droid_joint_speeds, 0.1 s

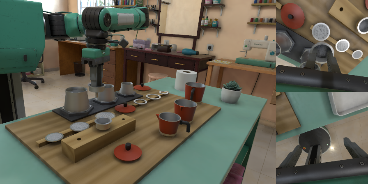R joints 108 53 -80 133 -65 100 -97, 380 -197 266, 1 0 -100, 0 -100 0, 110. L joints 104 46 -101 114 -82 85 -82, 526 196 148, 0 -1 -100, 53 -85 1, 26. Torso joints 595. Base. Camera 1099 -144 337, -69 65 -31, 67 74 6

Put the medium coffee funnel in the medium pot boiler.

[0.02, 0.00, 0.01, -0.01, 0.02, 0.01, 0.00, 0.00, 0.28, 0.56, -0.16, 0.52, 0.08, 0.03, -0.06, 0.73, -0.009, 0.000, 0.000, 0.00]
